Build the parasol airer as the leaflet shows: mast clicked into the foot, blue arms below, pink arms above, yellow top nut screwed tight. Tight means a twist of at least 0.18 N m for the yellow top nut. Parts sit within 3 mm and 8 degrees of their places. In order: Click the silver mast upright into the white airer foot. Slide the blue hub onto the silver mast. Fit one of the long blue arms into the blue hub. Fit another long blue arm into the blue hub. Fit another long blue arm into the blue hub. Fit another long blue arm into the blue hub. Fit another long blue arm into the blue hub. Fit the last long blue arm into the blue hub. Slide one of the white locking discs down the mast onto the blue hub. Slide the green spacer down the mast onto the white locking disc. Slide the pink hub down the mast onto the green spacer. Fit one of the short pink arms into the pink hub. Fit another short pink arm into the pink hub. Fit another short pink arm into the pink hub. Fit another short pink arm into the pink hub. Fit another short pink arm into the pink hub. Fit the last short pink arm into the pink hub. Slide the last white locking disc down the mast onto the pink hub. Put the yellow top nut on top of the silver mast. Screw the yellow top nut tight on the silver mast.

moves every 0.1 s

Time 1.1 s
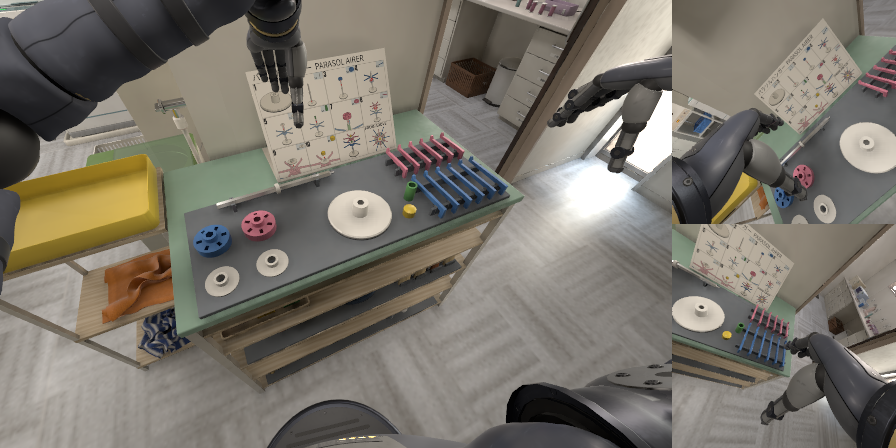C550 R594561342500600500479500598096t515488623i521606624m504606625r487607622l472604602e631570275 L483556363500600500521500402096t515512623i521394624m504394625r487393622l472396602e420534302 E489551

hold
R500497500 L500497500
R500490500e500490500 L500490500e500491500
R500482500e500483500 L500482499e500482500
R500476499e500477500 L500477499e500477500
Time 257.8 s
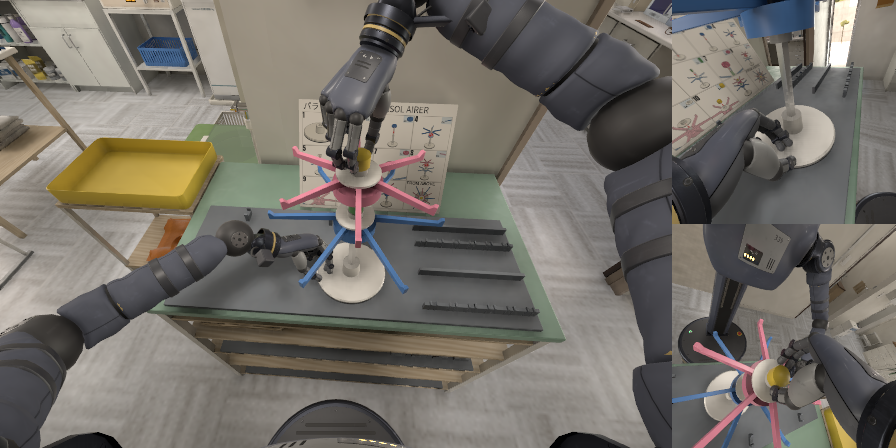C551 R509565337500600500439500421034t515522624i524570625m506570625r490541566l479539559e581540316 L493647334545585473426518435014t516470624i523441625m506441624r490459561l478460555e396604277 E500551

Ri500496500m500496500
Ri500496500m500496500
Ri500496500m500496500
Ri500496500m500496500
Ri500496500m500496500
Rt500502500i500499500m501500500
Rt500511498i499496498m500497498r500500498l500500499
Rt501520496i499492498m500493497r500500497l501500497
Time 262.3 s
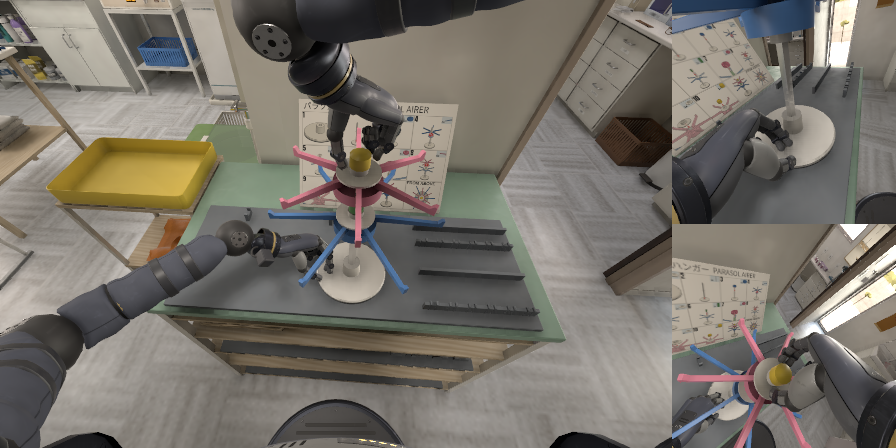C551 R509565337500600500586500551042t515519624i523575625m506575625r490540561l478540555e561498301 L493647334545585473426518435013t516469624i523441625m506441625r490459561l478460555e396604278 E500551

R501500501500480500500i500499500m500499500l501499504
R501500501500466500500r500500502l500500502
R501500501500454500500e539503494
R501500500500446500500r500501501l500500501
R501500500500444500500e555517494
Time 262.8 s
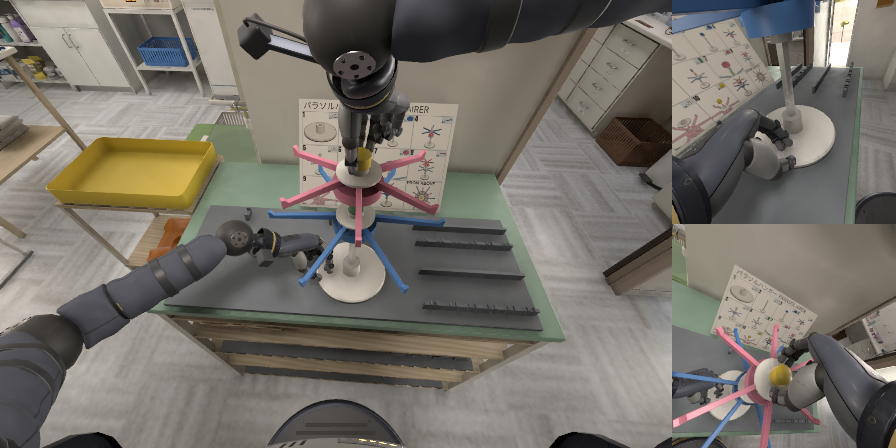C551 R509565337500600500525500597040t515519624i523575626m506575625r491539565l479539559e578500299 L493647334545585473426518435013t516469624i523441625m506440625r490459561l478460555e396604278 E500551

R501501501500444500500r500501501
R501500501500445500500e550530495
R501500501500447500500
R500500501500450501500
R500501501500453501500
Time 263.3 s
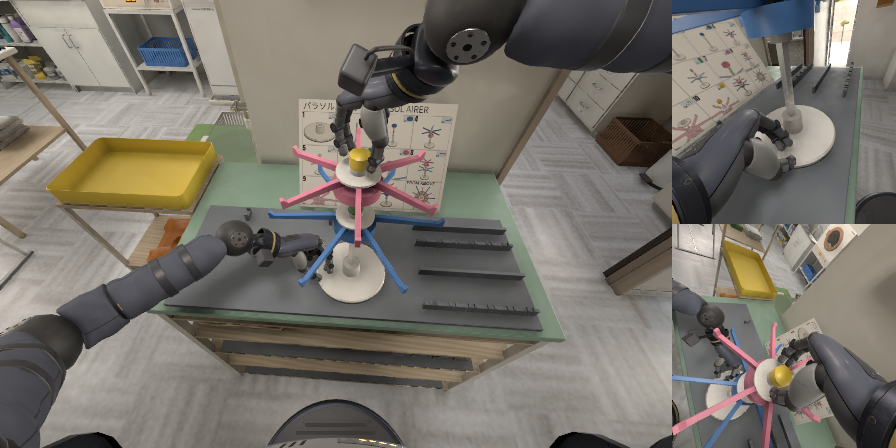C551 R509565337501600500433500574040t515519624i523575626m506575625r491540566l479539560e602516297 L492647334545585473426518435013t516469624i523441625m506441625r490459561l478460555e396604278 E500551

R501501502500455501500
R501501502500455500500
R500501502499454500500
R500501501499452500500
R500501501500449500500
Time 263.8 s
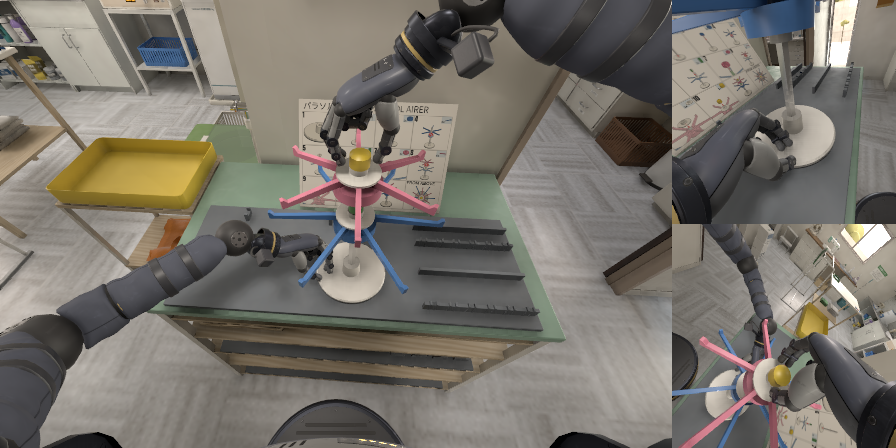C551 R509565337500600500400500496040t515519624i523575626m506574625r491540566l479539560e602532304 L493647334545585473426518435013t516469624i523441625m506441625r490459561l478460555e396604278 E500551

R500501501500446500500e467516524
R500500501499445500500
R499500500499451500500
R499501500500461499500e465502514
R500501501500478499500
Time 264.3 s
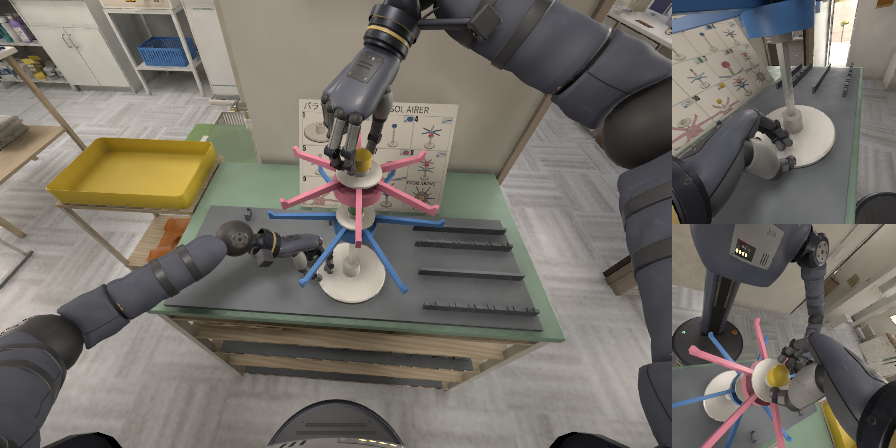C551 R509565337499600500437500422040t515519624i523575626m506574625r491540566l479539560e584539315 L493647334545585473426518435013t516469624i523441625m506441625r490459561l478460555e396604277 E500551

R501500501
hold
hold
Rt500503500i500495500m500496500
Rt500504500
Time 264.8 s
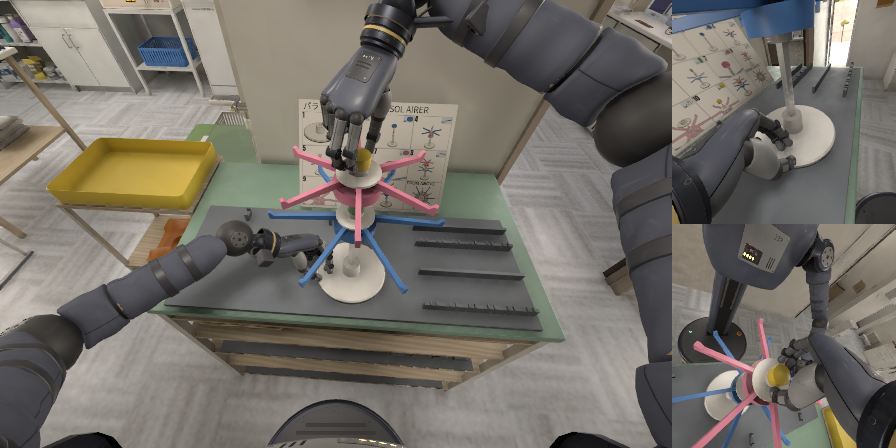C551 R509565337500600500439500421037t515520624i523572626m506573625r491540566l479539560e582538316 L493647334545585473426518435013t516469624i523441625m506441625r490459561l478460555e396604278 E500551

Rt500504500i500495500m500496500
Rt500504500i500495500m500496500
Ri500495500m500496500
Rt500499500i500494500m500496500
R500500500t500498500i500499500m500496500
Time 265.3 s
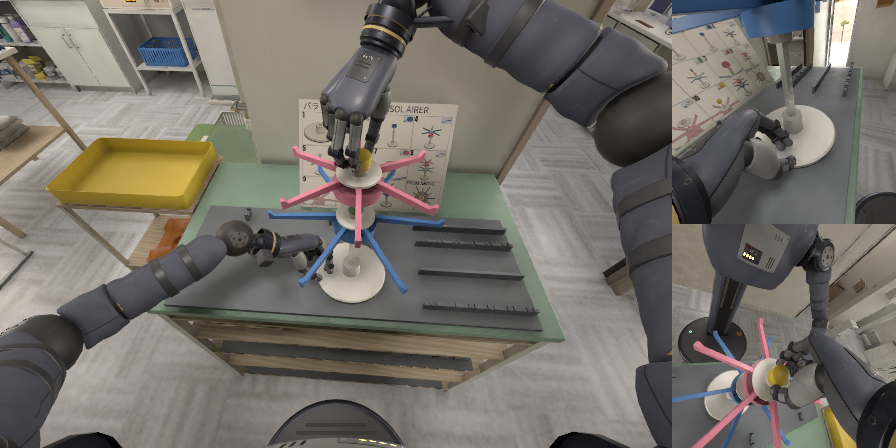C551 R509565337500600500439500421029t515522624i524566626m506567625r491540566l479539560e582538316 L493647334545585473426518435013t516469624i523441625m506441625r490459561l478460555e396604278 E500551

Rm500496500
Rm500496500
Rm500498500
Rt501508499i500495499m500497499r500500499l500500499
Rt501513498i499492498m500495498r500500497l501500497
R501501501500502500500
R501501501500515500500t501514497i499492498m500494497r500500497
R501501501500530500500t501516496i499491497m500493497r500500497l500500497
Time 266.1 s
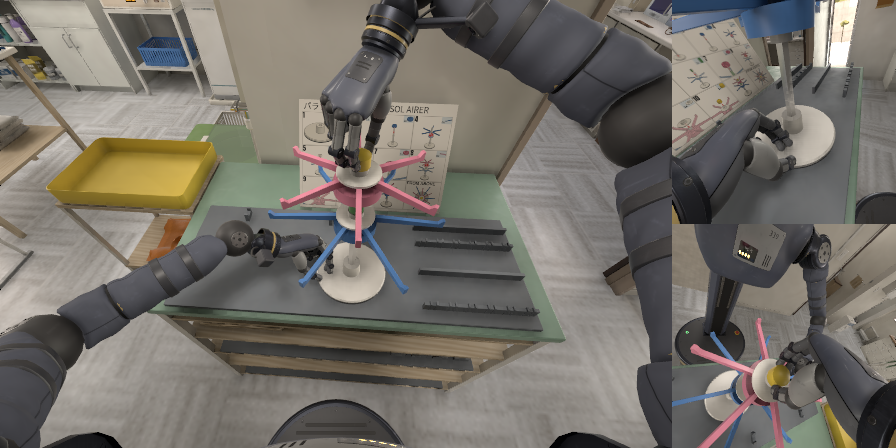C551 R509565337500600500432500427025t514524624i524565625m506564625r491540563l479539557e584538315 L493647334545585473426518435013t516469624i523441625m506440625r490459561l478460555e396604277 E500551

R502501501500544500500t502517496m499492497e539495482
R501500501501552500500t503520495i498490497m499491497r499500497
R501500501501554501500t504522494i498489497m499490496r499500497l500501498e539483474
R501500501500553501500t504524493i498487496m500489495l500501498
R501500500500550501500r500501498l500501498e520470476
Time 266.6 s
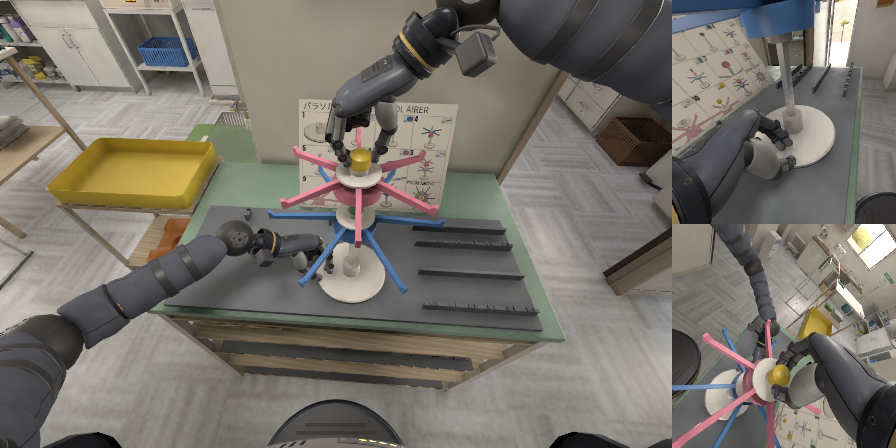C551 R509566338501600500400501510024t514525624i524565625m506563625r490540559l479540553e603532304 L492647334545585473426518435013t516469624i523441625m506441625r490459561l478460555e396604278 E500551

R500500500500547501500t504523493r500501498l500501498
R500500499500546501500e500464483
R500500499500545500500
R499500499500545500500t505523493r500502499l500501499
R499500499500548500500
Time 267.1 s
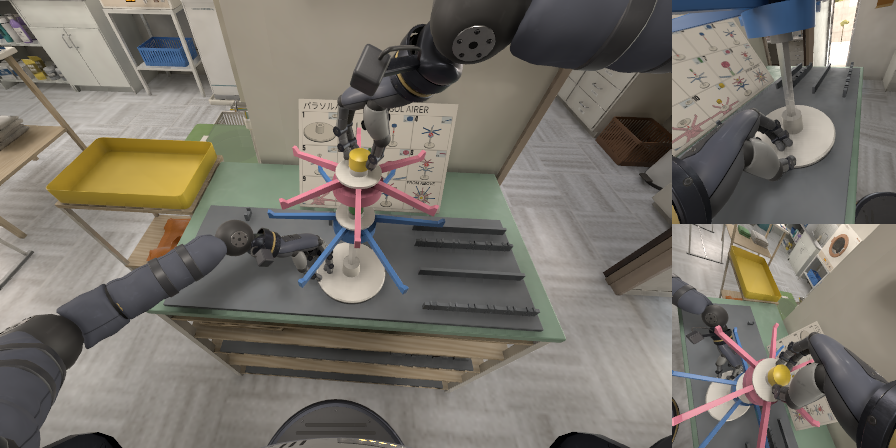C551 R509565337499600499442500582024t513525624i524564625m506564625r490541556l478541551e602514296 L492647334545585473426517435013t516469624i523441625m506441624r490459561l478460555e396604277 E500551

R499500499500550499500e462464501
R498500499500553499500
R498500500500556499500e445470504
R498500500500557499500
R498500500500557499500t507523493e441484505
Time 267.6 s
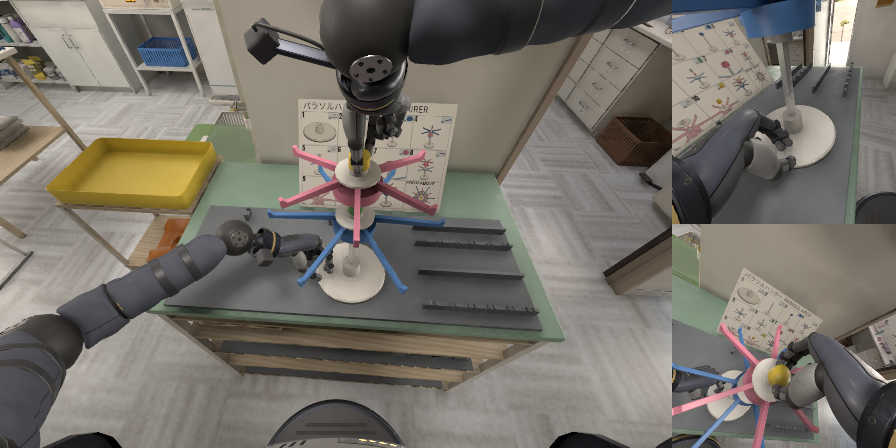C551 R510566338499600500527501596024t513525624i524564625m506564625r490542556l478542551e578498298 L492647334544585473426517435013t516469624i523441625m506441625r490459561l478460555e396604278 E500551

R498500500500552499500
R497500500500544499500e457493501
R497500500500529500500
R497500501500512500500
R498500501499503500500
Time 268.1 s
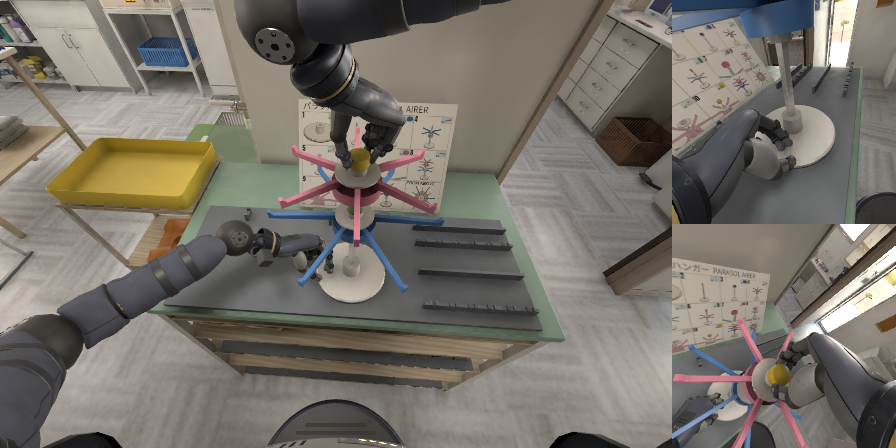C551 R510566337500600501586500551024t515525624i524565625m506564625r490542556l478542551e560495299 L492647334545585473426518435013t516469624i523441625m506441624r490459561l478460555e396604278 E500551

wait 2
Rt503516496i498490497m500492497
Rt501505499i499497499m500498499
Rt500499500i500501500m500501500
Rt500498500i500502500m500502500
Rt500496500i500502500m500502500
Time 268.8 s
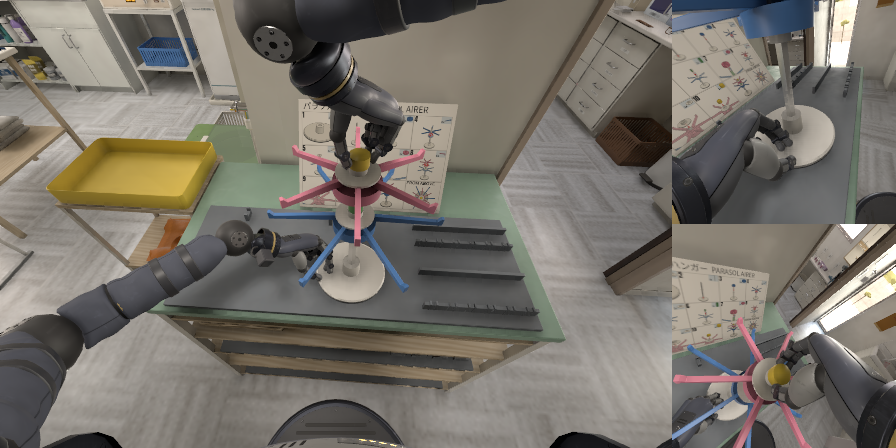C551 R509566337500600500586500550027t515524624i524567626m506566625r490542556l478542551e560496299 L492647334545585473426518435013t516469624i523441625m506441624r490459561l478460555e396604278 E500551

Rt500495500i500504500m500504500
Ri500507499m500508499r500498503l500499501
Rm500508499r500498506l501498505
Ri500503500r500499505l500498504
Rm500501500r500500503l501499506
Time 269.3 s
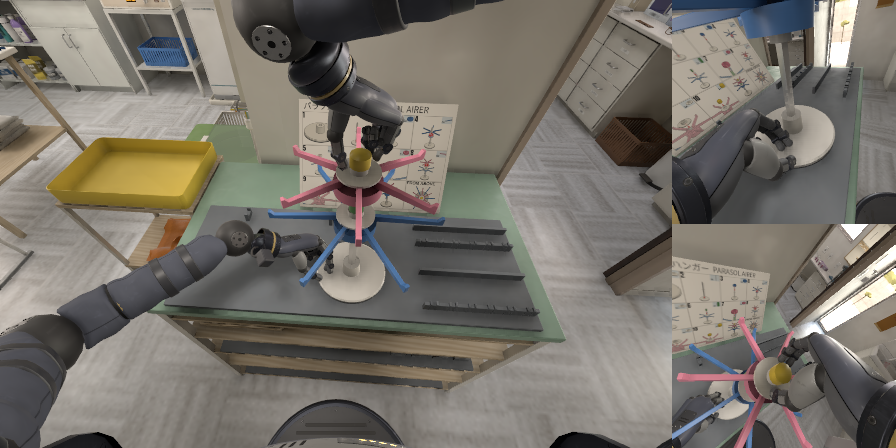C551 R509566337500600500586500551041t515519624i524575625m506576624r490541561l478540555e560496299 L493647334545585473426518435013t516469624i523441625m506440625r490459561l478460555e396604278 E500551

R501500501500497500500m500499501r500500502
R501500501500484500500i500499500m500498501r500500502l501499504e511497496
R501500500500469500500r500500502l500500502
R501499500500456500500r500500502l500500501
R501499501500449500500r500500502e548507495
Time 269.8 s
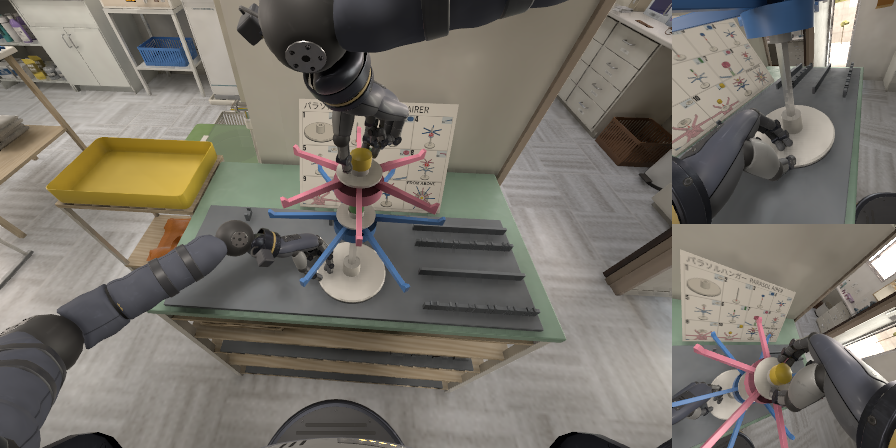C551 R509565337500600500558500582040t515519624i524574625m506574625r490541564l478539559e570495297 L493647334545585473426518435013t516469624i523441625m506440625r490459561l478460555e396604278 E500551

R501500501500446500500r500500502
R501500500500445500500e555521495
R501501500500445501500
R501501501500446501500
R501501501500450501500e537532499
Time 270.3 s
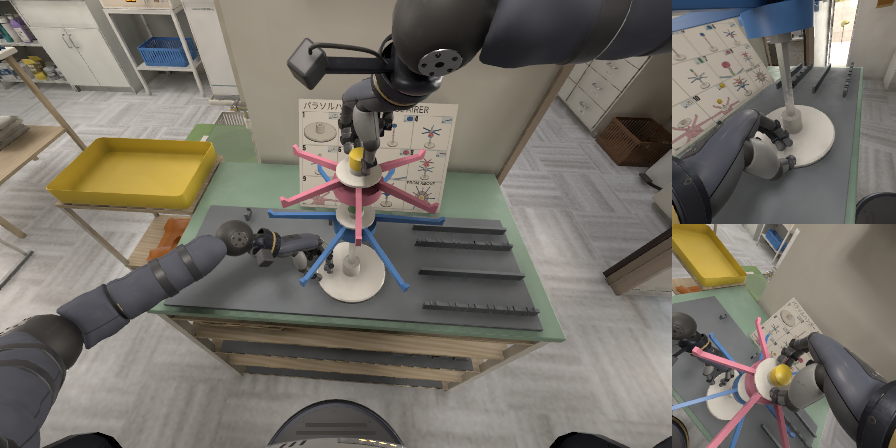C551 R509565337501600500461501592040t515519624i524574625m506574625r490541566l479539559e597508296 L492647334545585473426518435013t516469624i523441625m506440625r490459561l478460555e396604278 E500551

R500500502500455501500
R499500501500456501500e518540510
R500501501500455500500e510555519
R501501502500453500500e498561525
R501501502499450500500e486553526
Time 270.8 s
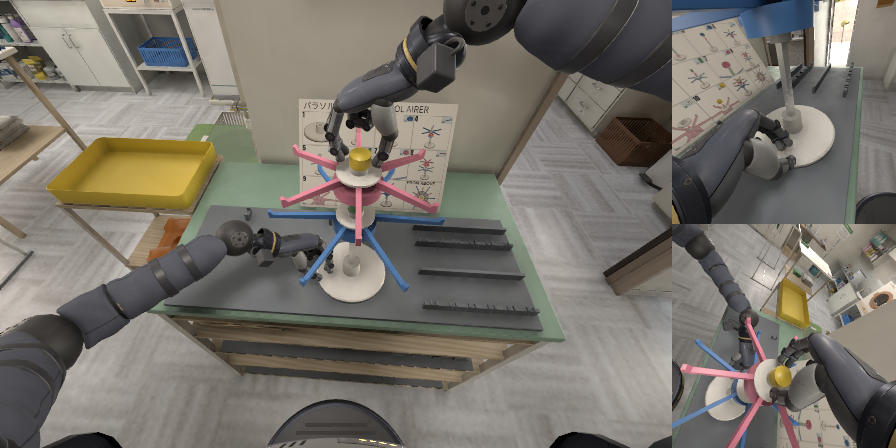C551 R509565337501600501405500530040t515519624i524574625m506574625r490541566l479539559e605532303 L492647334545585473426518435013t516469624i523441625m506440625r490459561l478460555e396604278 E500551

R501501501499449500500
R500501500500454500500
R499501500500465500500
R499501500500482500500
R500500501
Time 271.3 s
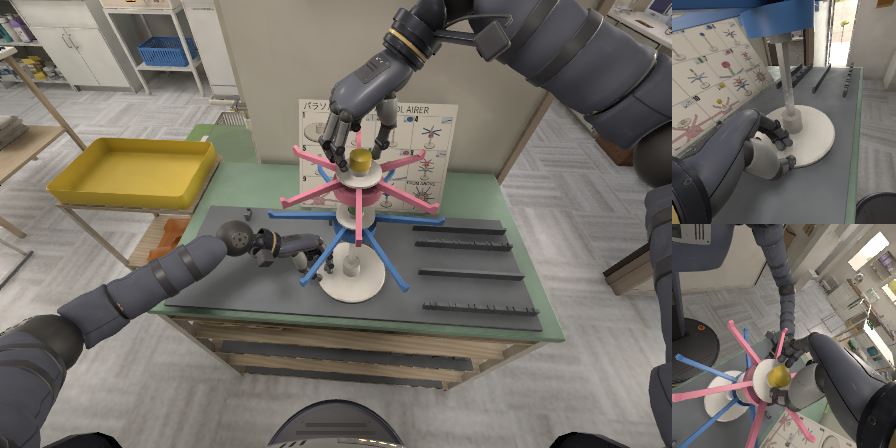C551 R509566337500600500408500462040t515519624i524574625m506574625r490541566l479539559e594543311 L493647334545585473426518435013t516469624i523441625m506441624r490459561l478460555e396604277 E500551

R501500501500499500500
hold
hold
R500500500t500504500i500495500m500495500
hold
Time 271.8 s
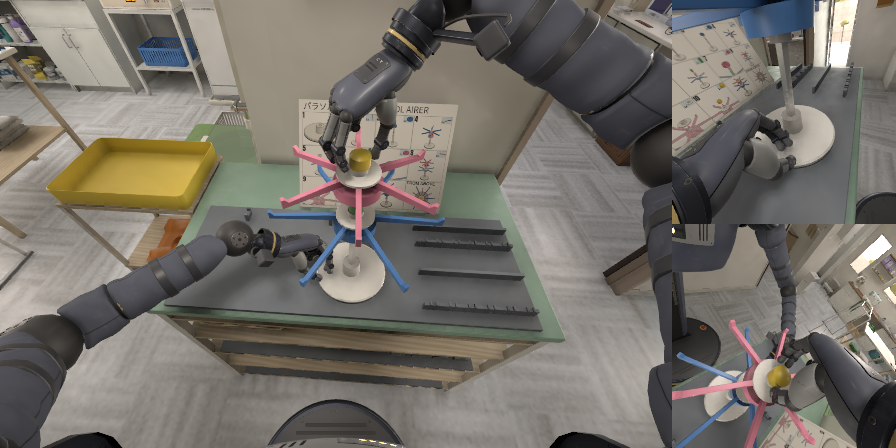C551 R509566337500600500408500461036t515521624i524572625m506572626r490541566l479539559e593543312 L493647334545585473426518435013t516469624i523441625m506441624r490459561l478460555e396604277 E500551

Rt500504500i500495500m500495500
Rt500499500i500495500m500495500
Ri500495500m500495500
Ri500495500m500495500
Ri500494500m500495500
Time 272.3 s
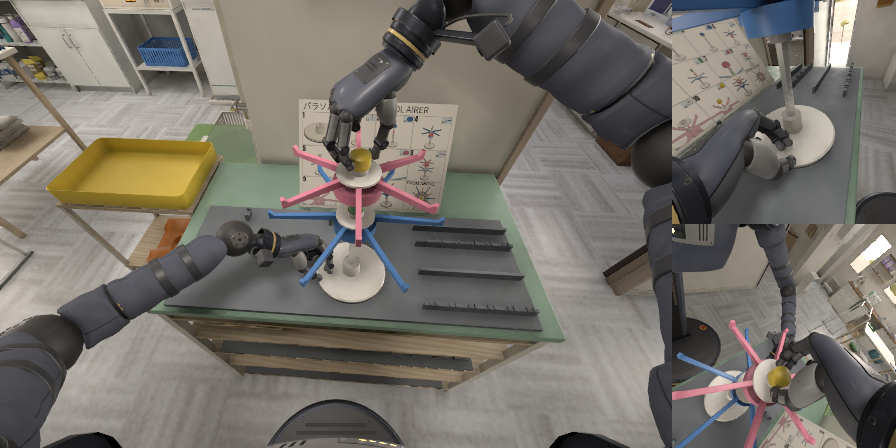C551 R509566337500600500408500461030t514520624i524565626m506565626r490541566l479539559e594543312 L493647334545585473426518435013t516469624i523441625m506440625r490459561l478460555e396604278 E500551

Ri500494500m500499500
Rt501503500i500498499m500498499
Rt501513498i499495498m500494497r500500499l500500499
Rt502523495i498491496m500490495r500500497l501500497
Rt502523494i498489496m499489495
R501500501499504500500t502523494i498488496m499488495r500500497
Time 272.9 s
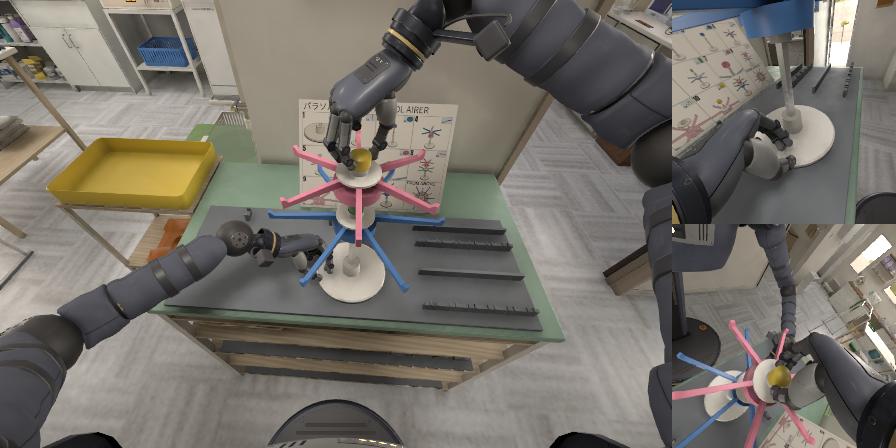C551 R509566337500600500408500461025t515523624i524563625m506563625r490541563l479539557e594543312 L493647334545585473426518435013t516469624i523441625m506440625r490459561l478460555e396604277 E500551

R501500501500517500500t502523494i498487496r500500497l501500498
R501500501500530500500m500487495l500500498e521491487
R501500501500541500500t503525493r500500497l500500498
R501500501500548500500r500500497l500500498
R501500501500549500500l500501498
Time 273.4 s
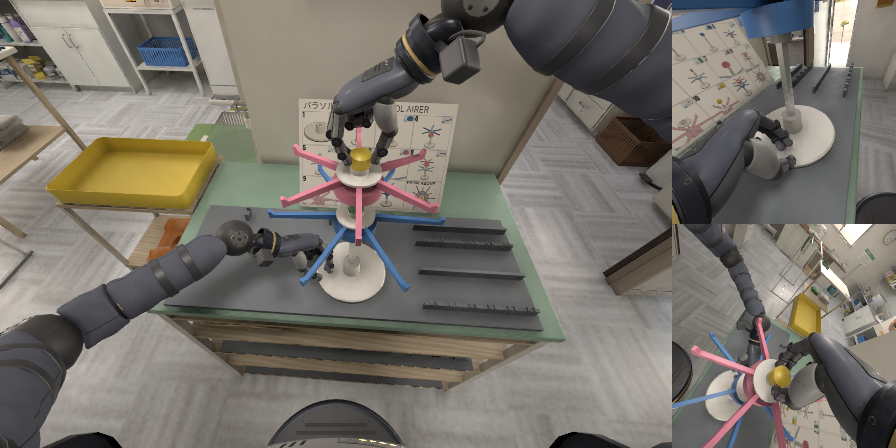C551 R509565337501600500402501519025t514523624i524562625m507564625r490540559l479539554e603537305 L493647334545585473426518435013t516469624i523441625m506440625r490459561l478460555e396604278 E500551

R501500500500548501500r500501497l500501498e508473487
R501501500500548501500
R501501500500549500500
R501500500500550500500t506525493m499485494r499501499l500501499
R501500500500551499500e469469507
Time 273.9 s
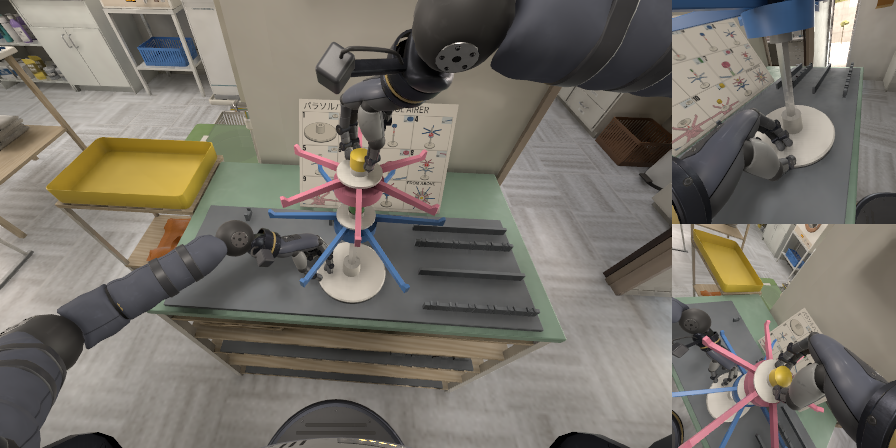C551 R509566338499600500463500593024t511524624i524561625m507565626r490542556l478541552e601524302 L493647334545585473426518435013t516469624i523441625m506440625r490459561l478460555e396604277 E500551

R501500500500551499500
R501500499500550499500t508524493i497488496r500502499
R501500499500545499500e459479507
R501500499500536499500t511524493m498483493
R502500498500521499500
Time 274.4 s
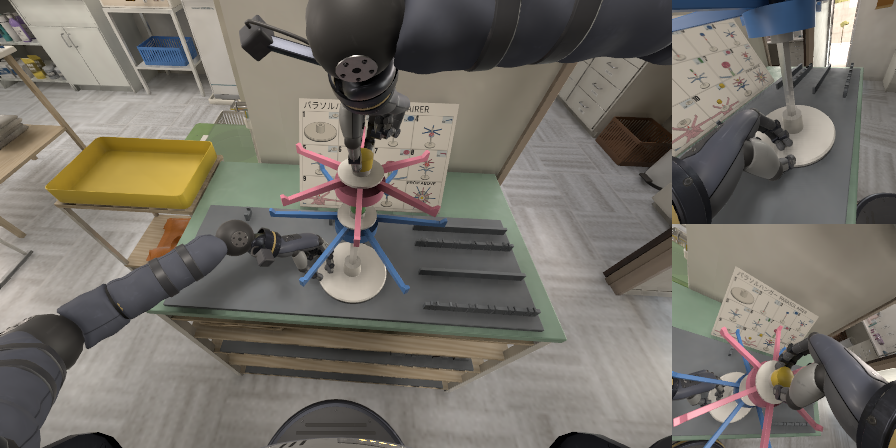C551 R509565338500600501537499593022t511525624i523559625m506566626r490543556l478541551e582512306 L493647334545585473426518435012t516468624i523441625m506439625r490459561l478460555e396604277 E500551

R502500497
Lt500497499m500503499
hold
hold
R500499497t506513497i499495498m500490496 Lt500498499m500503499
R500497498499501500500t501501500i500499500m500499500 Lt500502500i501496500m500499500r500500502l500500502
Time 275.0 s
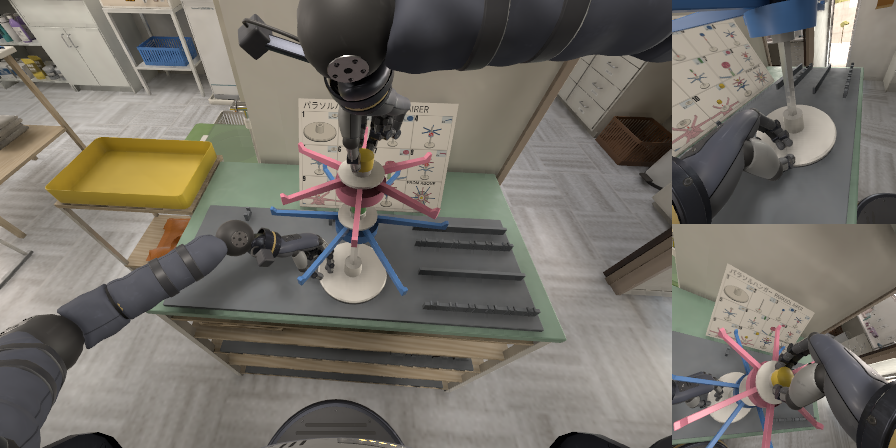C551 R509565338500600501540499592023t512525624i523559625m506566626r490543556l478541551e580511306 L493647334545585473426518435012t516467623i523441625m507438625r490459561l478460555e396604277 E500551

R500488498t500499500i500501500m500501500 Lt499507500i501492500m500494500r500501503l500501504
R502477497t500497500i500502500m500502500 L499502498t499509501i501490500m499492500r500501505
R510467493500497500500t499497499i500503499m500502499 L499496499i500493501m499492501r500501503
R520465488500493500500t500493500i500510500m500507499r500499502l500499502 L497488499m499493502
R536477482499487499500t501487500i500519500m500514499r500498504e544497478 L483485498m500498501
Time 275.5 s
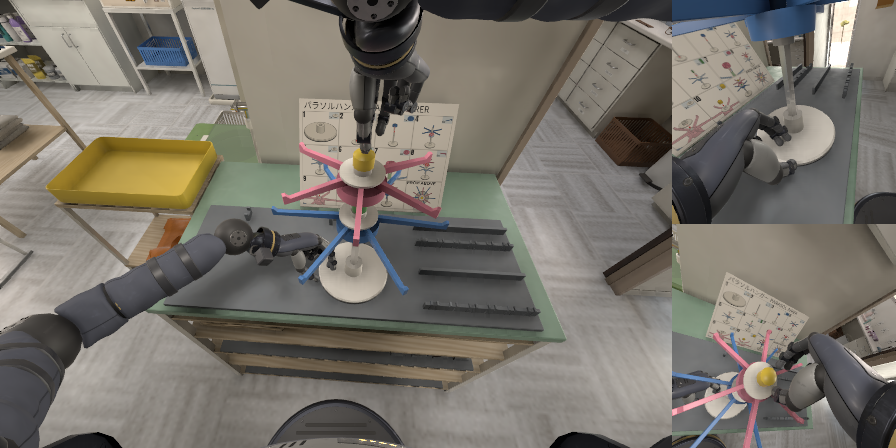C551 R514553335499600501536500593032t512520624i524565625m506570626r490543556l478541551e586508302 L492645333545585473426517434030t515475624i524431626m506430625r490460566l478461559e395603277 E500551

R547490477499483499500t502490501i500517501r500496505l501498505e559508472 L466487495
R551495473500481500500t502494501r500498506l501499503e564519466 L452490493m500501500
R550495472500481500500i500504500r500500504e562525461 L447493492
R548496474500482500500r500501503l500500502e556528458 L448495492
R545497477499483500500t501501500r500500502e547531458 L453496493
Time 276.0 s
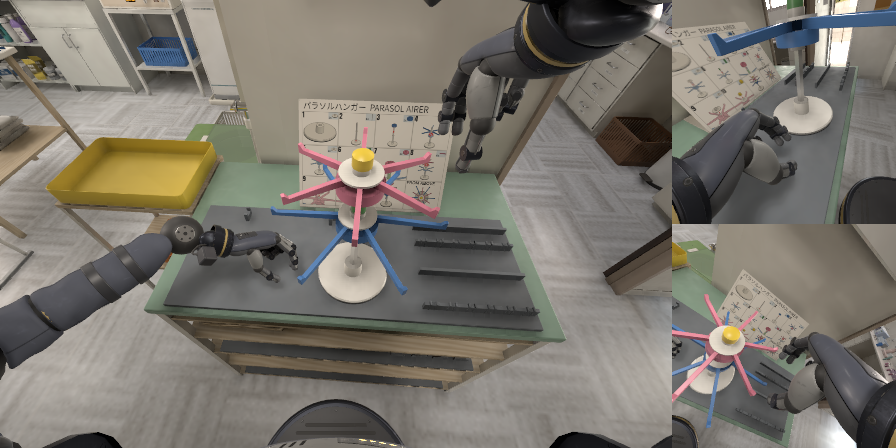C551 R540549322499600501502499600056t514511625i524582625m506582625r490541563l479539556e618518283 L468640330545585473427518434030t515476624i524431626m506430626r490460566l478461559e380594266 E500551

R534498483499487499500r500500502e532524466 L466497495
R521499490500492499500r500500502l500500502 L479499498
R509499496 L489500500
R502500500499499500500
Rl501500501
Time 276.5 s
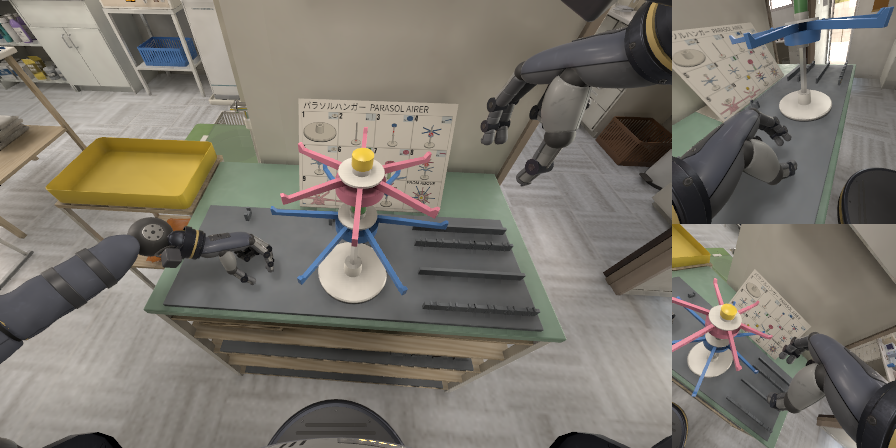C551 R550548317500600500488500599056t515511625i524582625m506582625r490541566l478539559e628525272 L457639328545585473426517434030t515476624i524431626m506430626r490460566l478461559e376590261 E500551

R500500500
hold
hold
R499499499
hold
